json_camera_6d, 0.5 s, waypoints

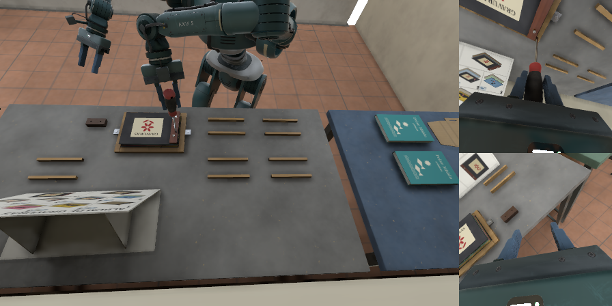R -539 -330 840, -40 87 27, -86 -46 21, 60. L -179 -150 679, 10 85 51, 97 -21 16, 33. Base. Camera 1583, 7 -52 -85
{"right": {"position": [-0.539, -0.330, 0.840], "rotation": [-0.315, 0.149, -0.937, -0.859, -0.465, 0.215], "gripper": 0.060}, "left": {"position": [-0.179, -0.150, 0.679], "rotation": [-0.241, -0.475, 0.846, 0.965, -0.210, 0.157], "gripper": 0.033}, "base": [0.000, 0.000, 0.000]}

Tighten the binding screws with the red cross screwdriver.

{"right": {"position": [-0.539, -0.330, 0.840], "rotation": [-0.315, 0.149, -0.937, -0.859, -0.464, 0.215], "gripper": 0.060}, "left": {"position": [-0.195, -0.149, 0.683], "rotation": [-0.184, -0.501, 0.845, 0.978, -0.177, 0.108], "gripper": 0.000}, "base": [0.000, 0.000, 0.000]}
